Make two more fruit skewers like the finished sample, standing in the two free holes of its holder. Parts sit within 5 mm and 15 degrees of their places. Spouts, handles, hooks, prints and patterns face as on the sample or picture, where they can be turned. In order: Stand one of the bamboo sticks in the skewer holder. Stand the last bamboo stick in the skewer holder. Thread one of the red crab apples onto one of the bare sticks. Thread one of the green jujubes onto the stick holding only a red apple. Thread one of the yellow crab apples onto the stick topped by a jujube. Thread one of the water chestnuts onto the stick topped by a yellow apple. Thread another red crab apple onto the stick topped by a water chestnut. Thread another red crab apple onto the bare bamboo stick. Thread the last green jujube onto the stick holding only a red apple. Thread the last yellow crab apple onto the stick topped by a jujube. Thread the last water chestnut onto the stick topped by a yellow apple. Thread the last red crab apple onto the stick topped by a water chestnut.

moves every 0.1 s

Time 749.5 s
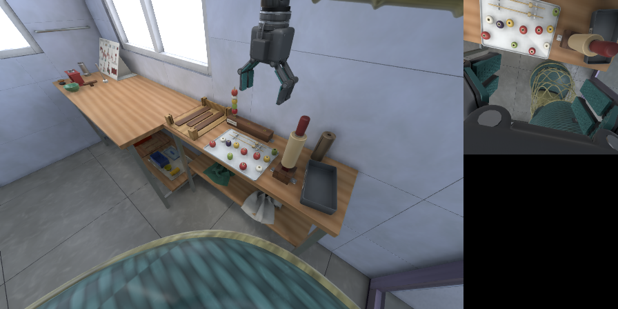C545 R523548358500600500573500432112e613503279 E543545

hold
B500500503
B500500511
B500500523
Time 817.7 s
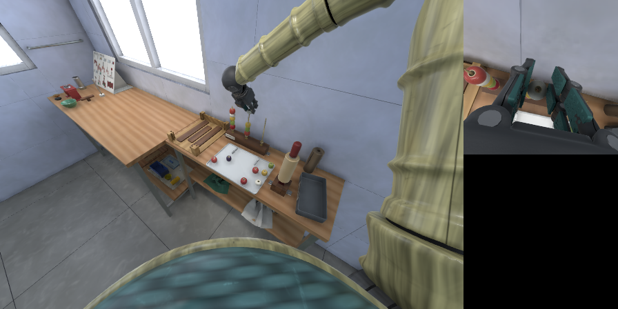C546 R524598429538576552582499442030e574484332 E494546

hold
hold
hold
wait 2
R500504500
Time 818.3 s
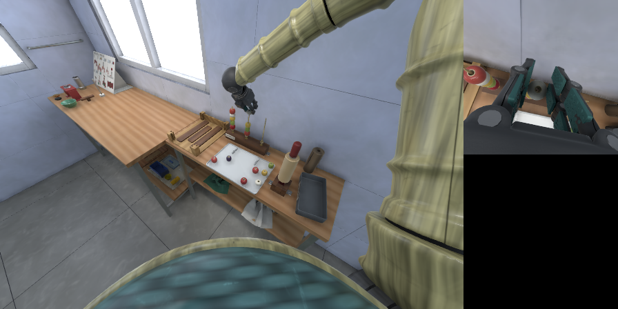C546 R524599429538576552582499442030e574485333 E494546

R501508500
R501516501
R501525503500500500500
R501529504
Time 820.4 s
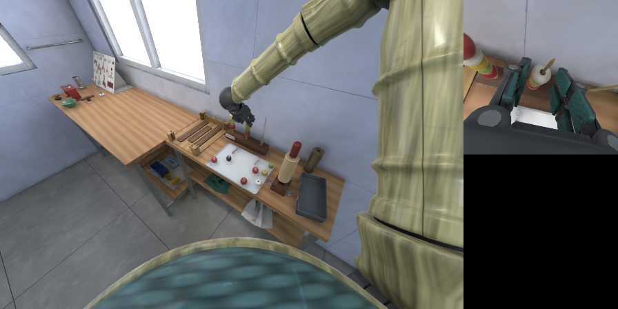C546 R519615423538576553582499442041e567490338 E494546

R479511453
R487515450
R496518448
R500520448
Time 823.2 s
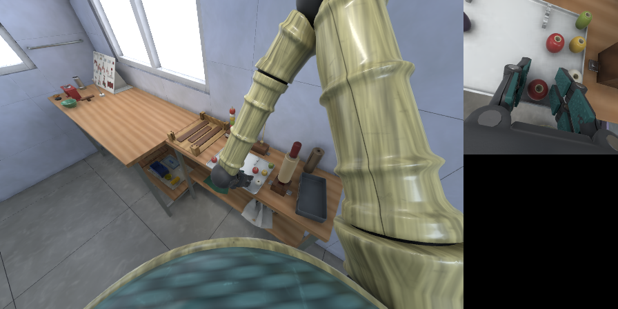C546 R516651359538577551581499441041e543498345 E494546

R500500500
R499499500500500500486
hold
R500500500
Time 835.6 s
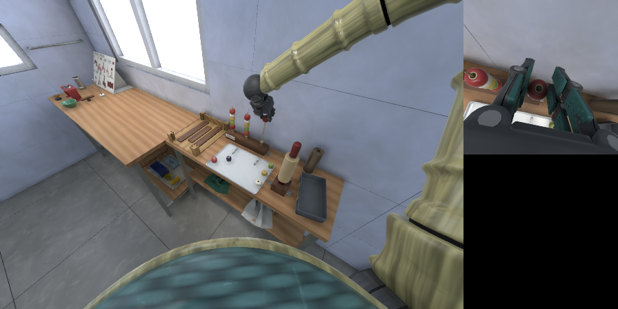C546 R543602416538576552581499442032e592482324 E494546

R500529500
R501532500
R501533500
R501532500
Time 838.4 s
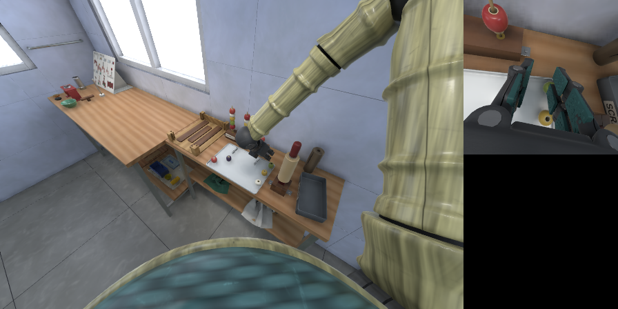C546 R544639385552577538567491426034e578494340 E494546

R515502481495516496500e495502503
R509502488497511497500e497503503
R505501494498506498500
R503500498
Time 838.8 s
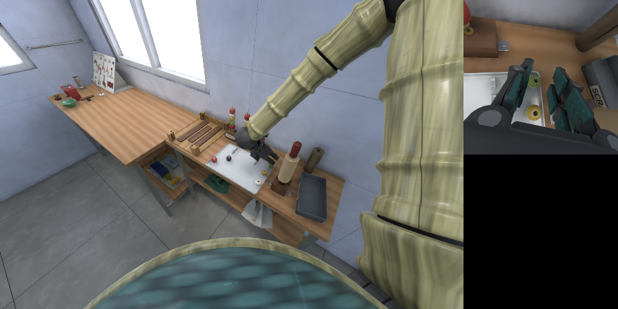C546 R548639381559576527556486419034e577495341 E494546

hold
hold
hold
R501503500
R502507501
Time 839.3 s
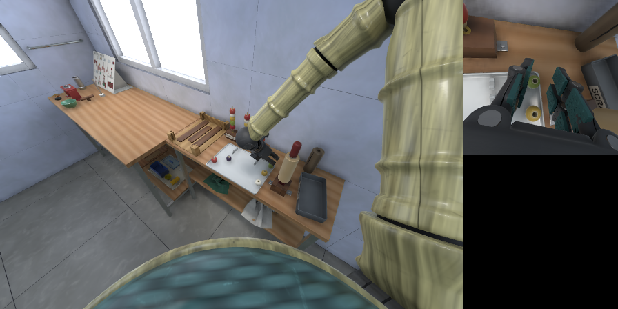C546 R549640381559576527556485418034e577495341 E494546

R505514504
R507519506
R507520505
R506517503
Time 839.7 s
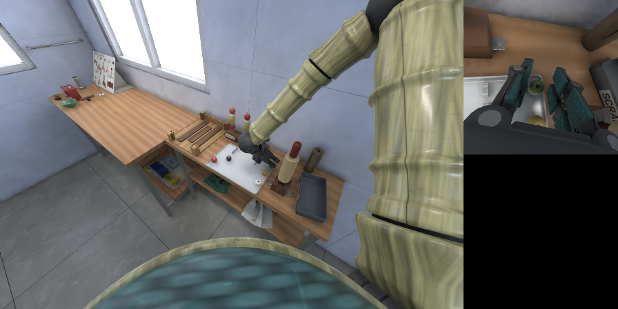C546 R552648383559576527556485418034e577501345 E494546

R504510502
R502505501
hold
hold
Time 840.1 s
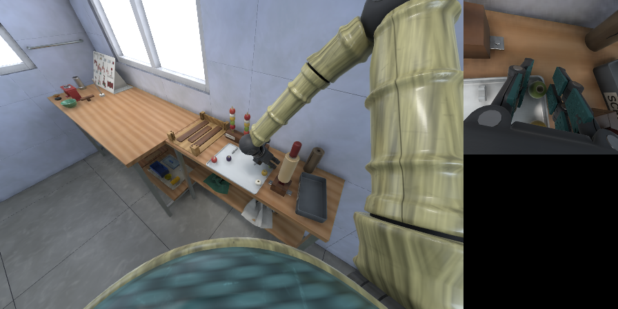C546 R553650383559576527556485418034e577503347 E494546

R500499500500500499488
hold
R499500500
hold
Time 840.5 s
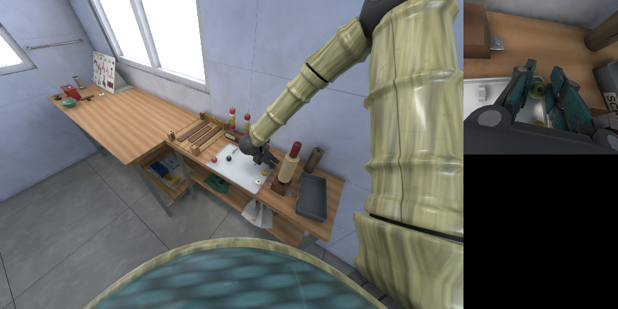C546 R552650383560575527556485418025e576503347 E494546

R500499500
R500494500
R500486500
R498473501
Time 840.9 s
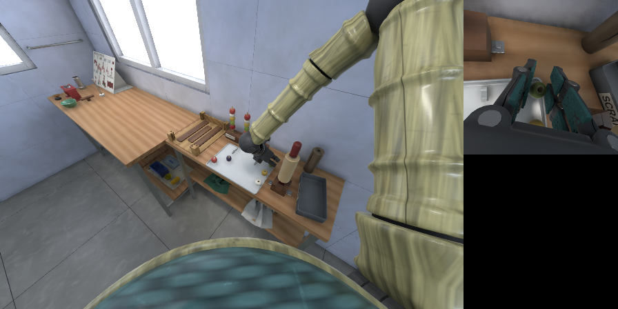C546 R553647383560576527556485418025e577501345 E494546

R496462504
R490455510500498500500
R485454516500495500500
R484454520500492500500
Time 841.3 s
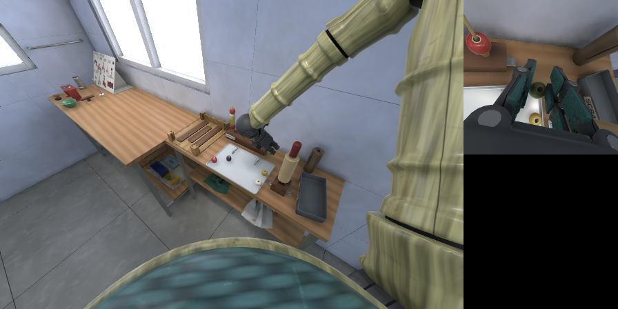C546 R548627389558576530560485421025e580490336 E494546

R484454520500489500500
R483454520500487500500
R483454520501487500500
R484455522501487500500
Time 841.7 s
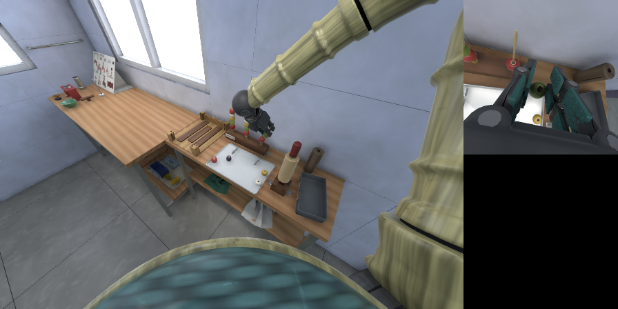C546 R541606398551576540574485434025e583481326 E494546

R486457524500486500500
R496464529500486500500
R507474532501487500500
R513485530501489500500
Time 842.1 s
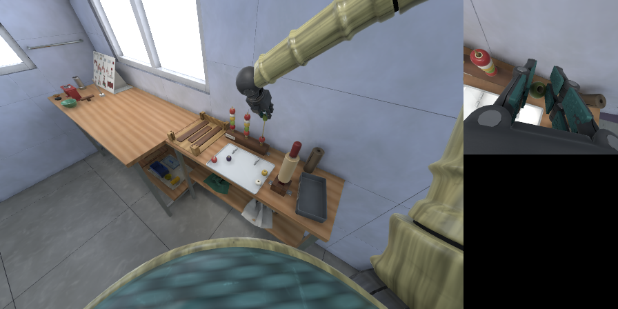C546 R540592410542576550585485450025e591478320 E494546

R513494525500491500500
R510498517500494500500
R507499510
R504500504
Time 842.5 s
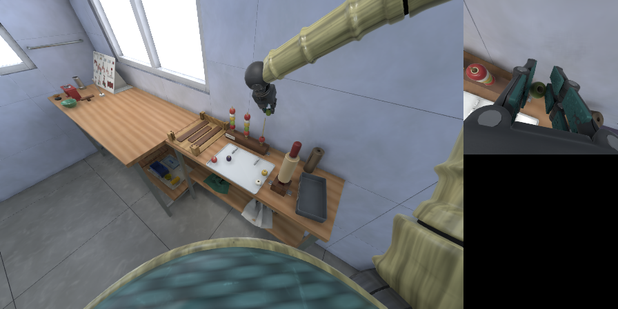C546 R544591417539576552589485456025e597481320 E494546

hold
hold
hold
R497501499500500500505
R495504498
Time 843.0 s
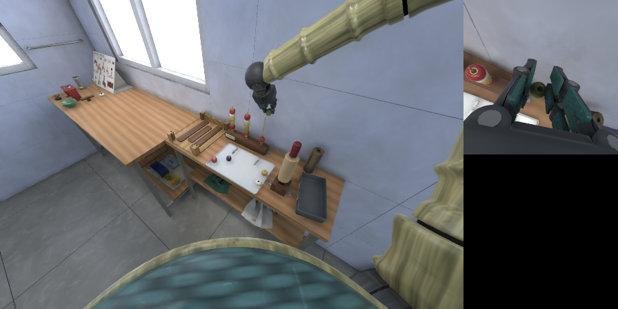C546 R544592417539576552589485456025e596481320 E494546

R492508498
R491510498
R493511498
R497513499
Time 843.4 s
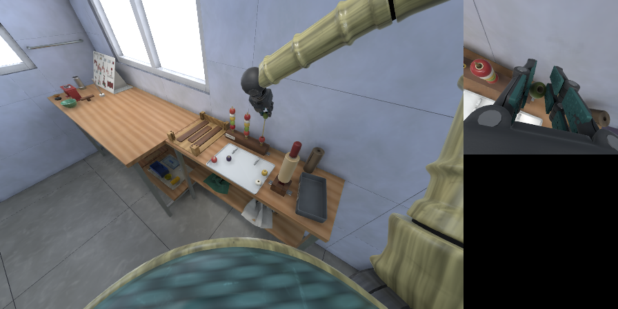C546 R541596416539576552589485456025e593482323 E494546

R500515500
R500519500
R500525501
R501530502
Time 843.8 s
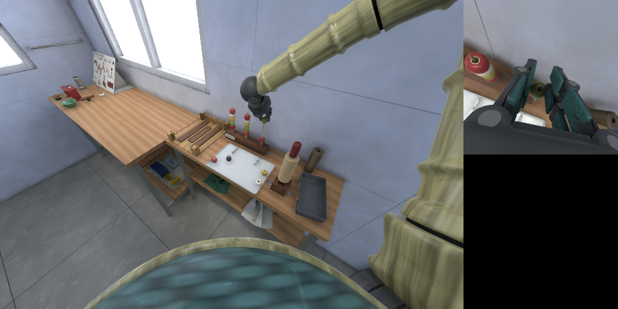C546 R541603416539576552589485456025e591484327 E494546

R502533502
R502533502e498517518
R503534501
R503533502
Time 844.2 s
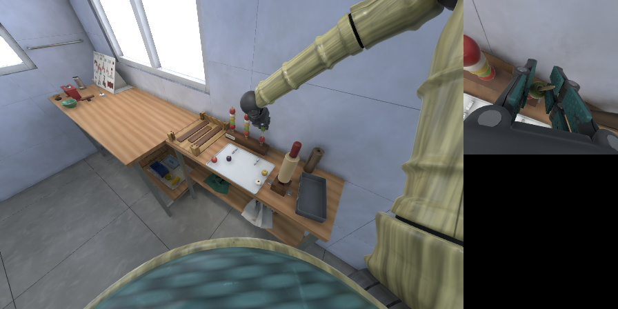C546 R541617417539576552589485456025e590491334 E494546

R502528502
R501523501
R501516500
R501511500
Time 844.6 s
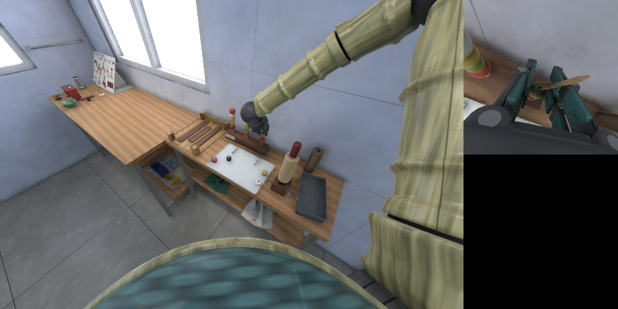C546 R542626417539576552589485456025e588496339 E494546

hold
hold
R501504501500500500500
hold
R500504501500500500512
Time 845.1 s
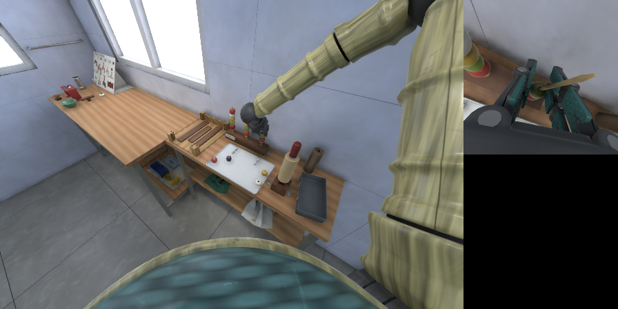C546 R542626418539576553589485456025e588496339 E494546

R501504501
hold
hold
hold
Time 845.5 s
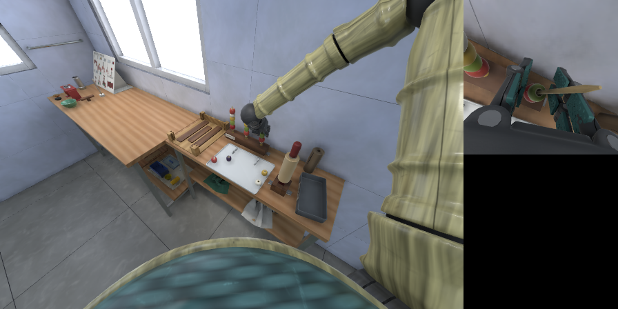C546 R542627418539576553589485456037e588496339 E494546

R499500498
R498501497
R495500494
R493500491
